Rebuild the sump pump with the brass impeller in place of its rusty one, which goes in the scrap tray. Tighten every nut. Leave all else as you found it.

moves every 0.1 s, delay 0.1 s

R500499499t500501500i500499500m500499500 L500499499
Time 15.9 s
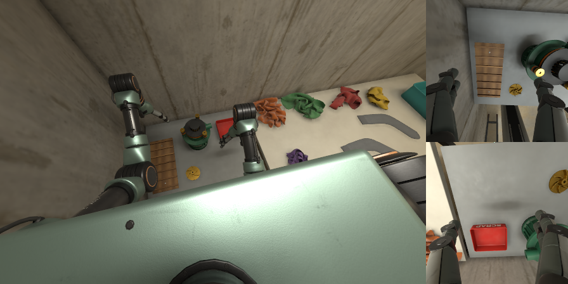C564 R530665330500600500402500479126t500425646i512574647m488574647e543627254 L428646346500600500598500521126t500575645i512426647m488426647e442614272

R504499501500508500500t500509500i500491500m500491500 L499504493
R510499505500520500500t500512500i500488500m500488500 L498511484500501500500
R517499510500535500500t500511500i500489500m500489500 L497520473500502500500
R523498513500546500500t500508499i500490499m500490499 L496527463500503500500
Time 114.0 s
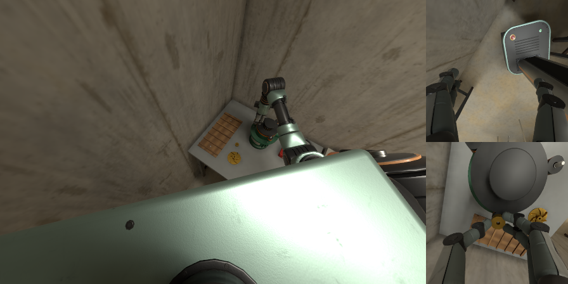C564 R565667365499600500468500405019t500482645i512518646m488518647e577617287 L432704224500600500600500494126t500575646i512426647m488426647e440597162

R500499499500560500500
R500500499500560500500
R500500499500561500500t500499500i500502500m500502500
R500499498500560500500t500499500m500502500
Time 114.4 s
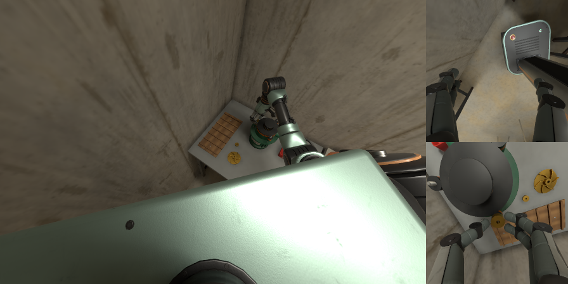C564 R565667365500600501408500461025t500478645i512521646m488520647e577618287 L432704224500600500600500494126t500575646i512426647m488426647e440597162

R500499498500560500500t500499500
R500499498500561500500
R500499498500560500500t500499500
R500499498500559500500
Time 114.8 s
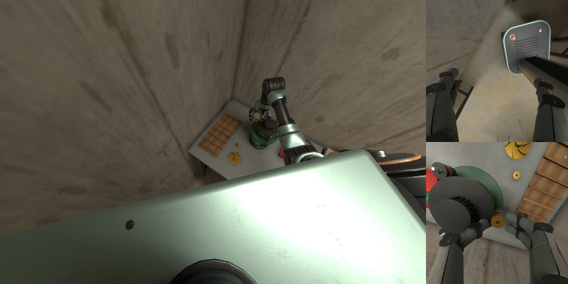C564 R565667365500600500410500543028t500477645i512522647m488522647e576618287 L432704224500600500600500494126t500575646i512426647m488426647e440597162

R499499498500560500500
R499499499500562500500
R499499499500562500500
R499499499500559500500
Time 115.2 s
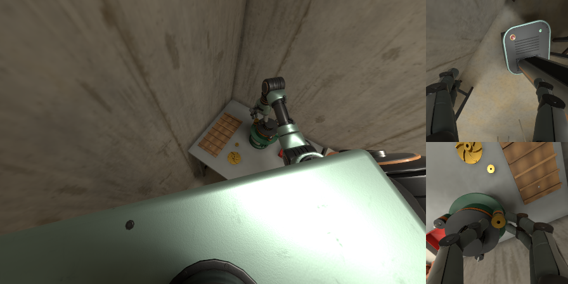C564 R565667365501600500473500596028t500477645i512522647m488522647e576618287 L432704224500600500600500494126t500575646i512426647m488426647e440597162

R499499499500560500500
R499499500500561500500
R499499500500560500500
R499499500501561500500
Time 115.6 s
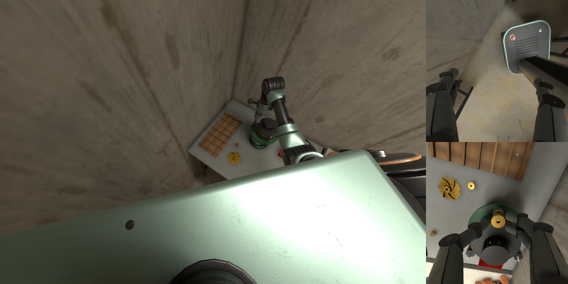C564 R565667365500600499545501590028t500477645i512522647m488522647e576618287 L432704224500600500600500494126t500575646i512426647m488426647e440597162

R499499500501561500500
R500499500500559500500
R500499500500561500500
R500499500500560500500
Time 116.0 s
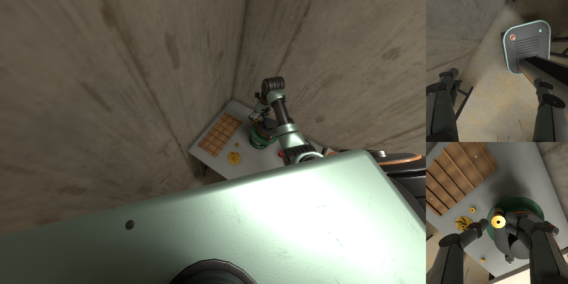C564 R564667365500600499599501516028t500477645i512522647m488522647e576618287 L432704224500600500600500494126t500575646i512426647m488426647e440597162

R500500500500561500500
R501501500500561500500
R501502500500560500500
R501503499500553500500
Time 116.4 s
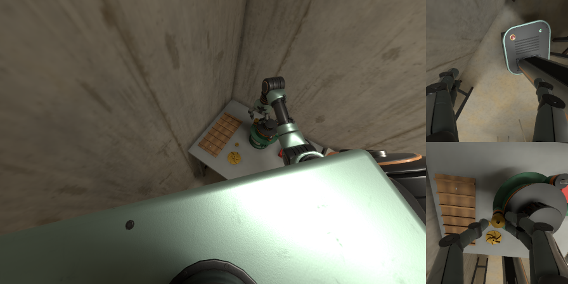C564 R564667365499600500576501435028t500477645i512522646m488522647e576618287 L432704224500600500600500494126t500575646i512426647m488426647e440597162

R501503499500541500500
R501502499500526500500i500502500
R500500499500511500500
hold
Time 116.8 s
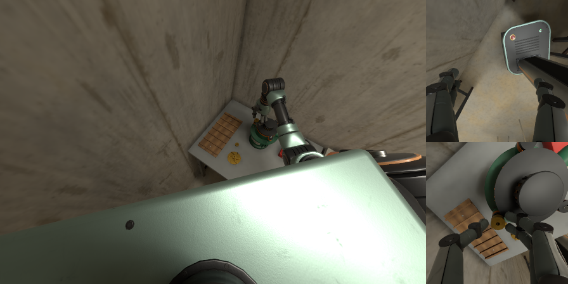C564 R565668365499600500536500407028t500477645i512522646m488522647e576618287 L432704224500600500600500494126t500575646i512426647m488426647e440597162

hold
R500499499500499500500t500504500i500496500m500495500
R500499499500498500500
R500499499500495500500i500496500m500495500
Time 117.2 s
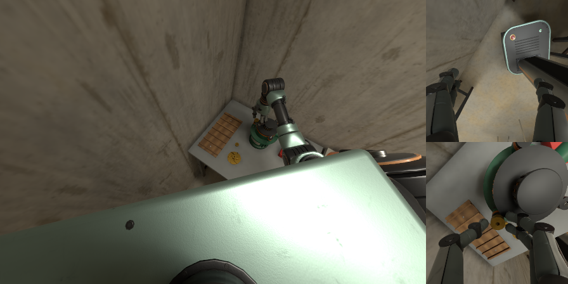C564 R565668365499600500536500407025t500478645i512521646m488520647e576618287 L432704224500600500600500494126t500575646i512426647m488426647e440597162

R500499499500491500500t500504500i500496500m500495500
R500499499500481500500t500504500i500496500
R499500499500469500500t500499500i500496500
R499500499500456500500t500503499i500498500m500497499
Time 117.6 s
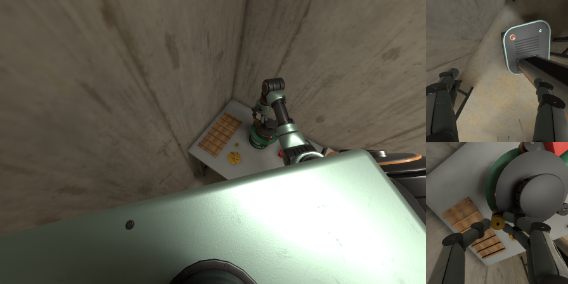C564 R565668365499600500554500416018t500481645i512517646m488516647e576618287 L432704224500600500600500494126t500575646i512426647m488426647e440597162

R500499499500447500500t500509496i500494498m500493497
R500499499501441500500t500516494i500490496m500489496
R500499499501439500500t500517493i500488495m500488495
R500498499500440500500t500515494i500489496
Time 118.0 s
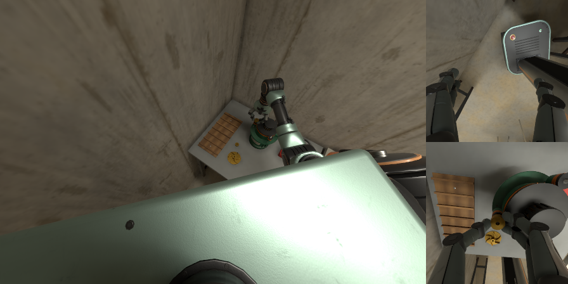C564 R564669365500600500597500474015t500483645i512516646m488514646e576618287 L432704224500600500600500494126t500575646i512426647m488426647e440597162

R500498499500440500500t500511496i500491497m500491497
R500498499500440500500i500492497m500492497
R500498499500439500500m500491497
R500498499500440500500t500513494i500490496m500490496
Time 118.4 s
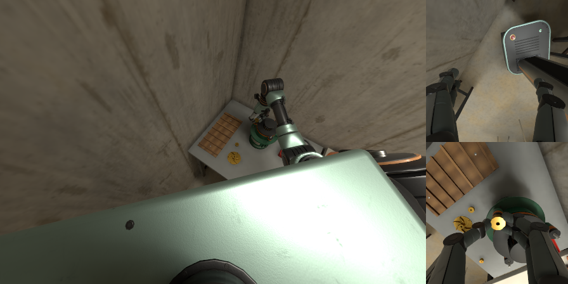C564 R564669365500600499589500546015t500483645i512516646m488514646e575618287 L432704224500600500600500494126t500575646i512426647m488426647e440597162

R500498499500439501500t500511496i500492497m500492497
R500498499500441501500t500512496i500491497m500490497
R500498499500439500500t500511496i500492497m500492497
R500498499500440500500
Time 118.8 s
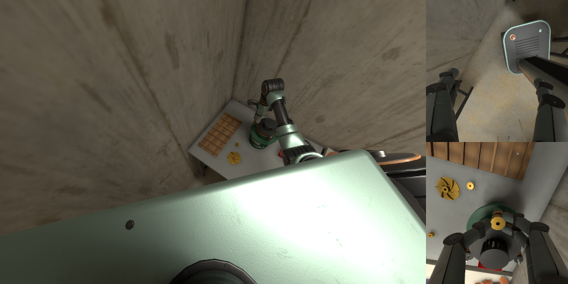C564 R565669365500600500515500599015t500483645i512516646m488514646e576618286 L432704224500600500600500494126t500575646i512426647m488426647e440597162

R500499499500440500500
R500499499500440500500i500491497m500491497
R500498499500440500500t500513494i500490496m500490496
R500498499500439500500t500512495i500491497
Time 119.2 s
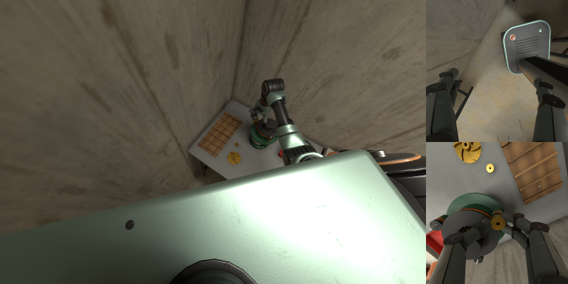C564 R565669365501600500435500576015t500483645i512516646m488514646e576618286 L432704224500600500600500494126t500575646i512426647m488426647e440597162

R500498499500440500500t500514494i500490496m500489496
R500498499500439500500t500515493i500488495m500488495
R500498499500440500500t500510496i500492497m500492497
R500498499500440500500t500513495i500490496m500490496
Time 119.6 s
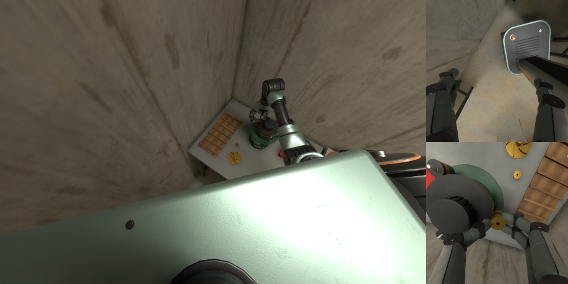C564 R565669365500600500400500502015t500483645i512516646m488514646e576618286 L432704224500600500600500494126t500575646i512426647m488426647e440597161

R500498499500441500500t500514494i500489496m500488496
R500498499500440500500t500515493i500488495m500487495
R500498499500439500500
R500498499500440500500
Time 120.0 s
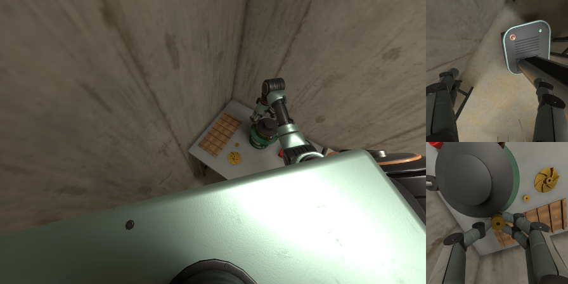C564 R565668365499600500432500427014t500483645i512516646m488514646e576618287 L432704224500600500600500494126t500575646i512426647m488426647e441597162

R500498498501447500500
R500498498501458500500
R500498499500475499500
R501498499500489499500
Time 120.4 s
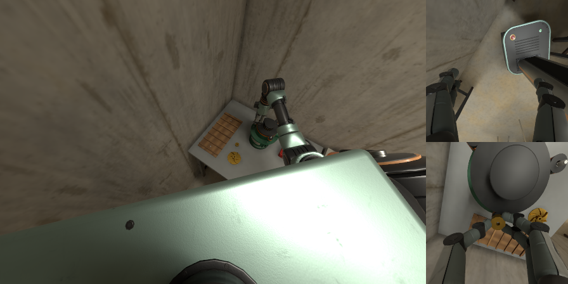C564 R565668365499600500488500401014t500483645i512516646m488514646e576618287 L432704224500600500600500494126t500575646i512426647m488426647e441597161

Rt500514494i500489496m500489495
Rt500511496i500492497m500491497
Rt500510496m500492497
R501497499500502500500t500504499i500497499m500496499
R501495499500506500500t500499500i500501500m500501500
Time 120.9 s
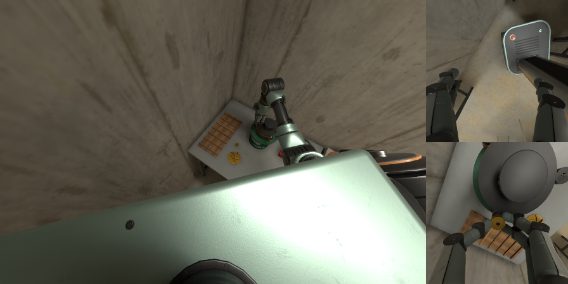C564 R565668365500600500497500400015t500483645i512516646m488514646e576618287 L432704224500600500600500494126t500575646i512426647m488426647e441597162

R501494499500516500500t500499500i500502500m500502500
R501493499501527500500t500498500i500503500m500503500
R501495499501541500500t500497500i500504500m500503500
R501498498500552500500
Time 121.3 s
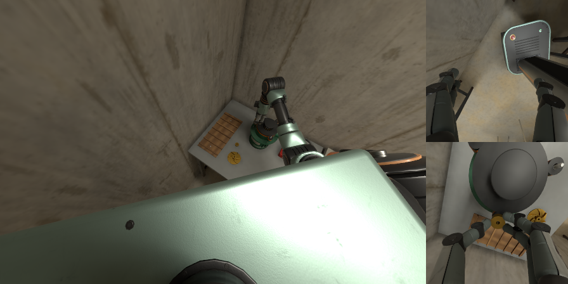C564 R565667365500600500477500403019t500481645i512518646m488517647e576617287 L432704224500600500600500494126t500575646i512426647m488426647e440597162

R500500498500560500500i500502500
R500500498500561500500
R500499499500561500500m500500499
R500499498500561500500m500503500
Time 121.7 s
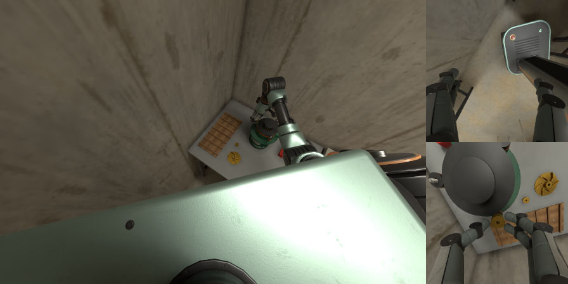C564 R565667365500600501410501456025t500478645i512521646m488519647e577618287 L432704224500600500600500494126t500575646i512426647m488426647e440597162

R500499498500561500500t500499500i500501500m500503500
R500499498500560500500t500498500
R500499498500560500500
R499499499500561500500
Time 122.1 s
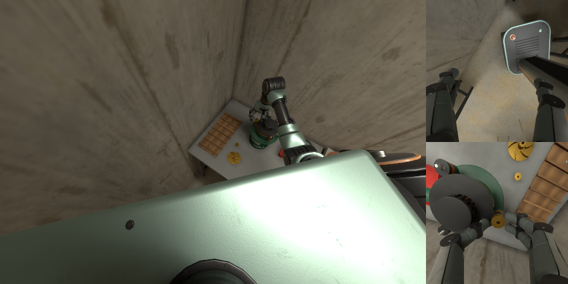C564 R565667365501600500404501529027t500478645i512522646m488522647e576618287 L432704224500600500600500494126t500575646i512426647m488426647e440597162

R499499499500560500500
R499499499501560500500
R499499498501561500500
R499499499500560500500
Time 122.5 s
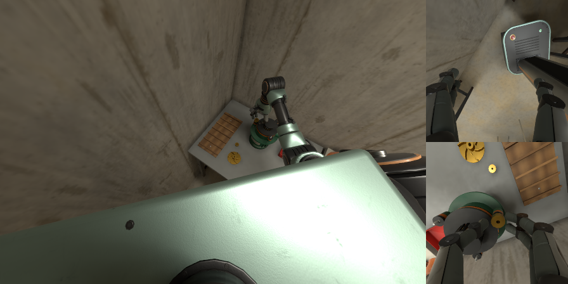C564 R565666365501600500459500591028t500477645i512522646m488522647e576618287 L432704224500600500600500494126t500575646i512426647m488426647e440597162

R499499499500560500500
R499499500500561500500
R499500499500560500500
R499499500500560500500
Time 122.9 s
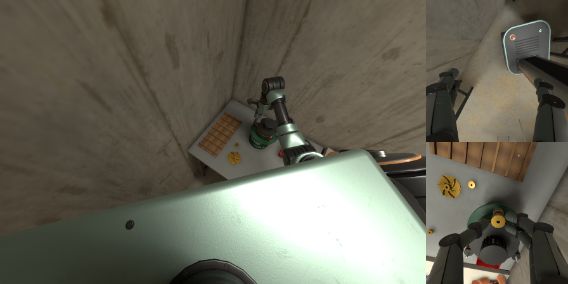C564 R565667365500600499550500586028t500477645i512522646m488522647e576618287 L432704224500600500600500494126t500575646i512426647m488426647e440597162

R499499500501560500500
R500499500501560500500
R500499500500560500500
R500499500500560500500
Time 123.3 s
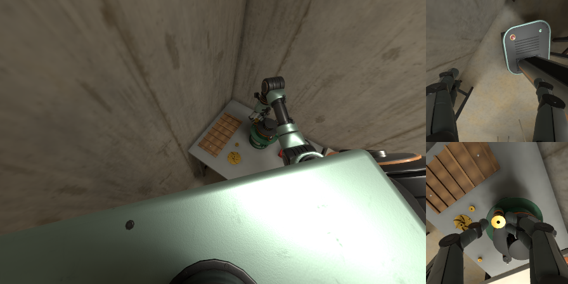C564 R564667365500600500598500520028t500477645i512522646m488522647e576618287 L432704224500600500600500494126t500575646i512426647m488426647e440597162

R500499500500562500500
R500500500500560500500
R501501500500560500500
R501503500500555500500
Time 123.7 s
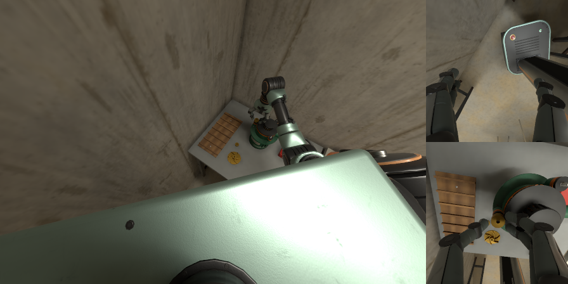C564 R564667365499600500586500448028t500477645i512522646m488522647e576618287 L432704224500600500600500494126t500575646i512426647m488426647e440597162

R501504499500545500500
R501503499500530500500i500502501
Ri500501501
hold
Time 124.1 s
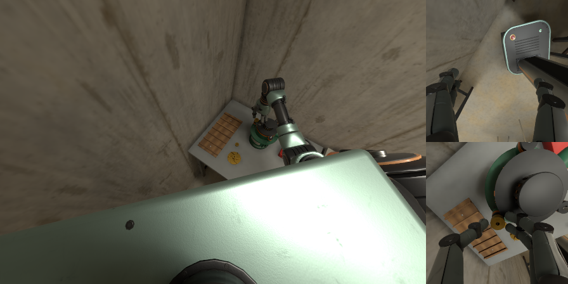C564 R565668365499600500536500407028t500477645i512522646m488522647e576618287 L432704224500600500600500494126t500575646i512426647m488426647e440597162

R500499499500500500500
hold
Ri500498500m500499500
R500499499500499500500t500504500i500494500m500494500
R500499499500498500500
R500499499500496500500t500504501i500494500m500494500
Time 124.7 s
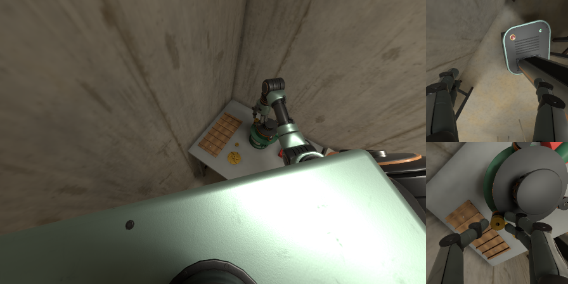C564 R565668365499600500536500407024t500478645i512520647m488520647e576618287 L432704224500600500600500494126t500575646i512426647m488426647e440597162

R499499500500494500500t500504501i500495500m500496500
R499499500500486500500t500501500i500498500m500499500
R499499499500474500500t500507497i500494498m500494498
R499499499500461500500t500512494i500488495m500489496
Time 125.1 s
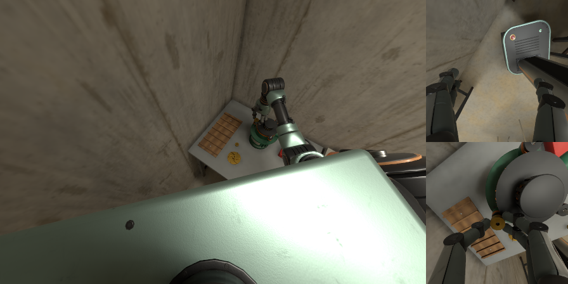C564 R565668365499600500555500416018t500481646i512517647m488516647e576618287 L432704224500600500600500494126t500575646i512426647m488426647e440597162

R499499499501450500500t500516493i500485494m500487495
R499498499501443500500
R500498498500440500500t500515494i500486495m500487495
R500498498500440500500
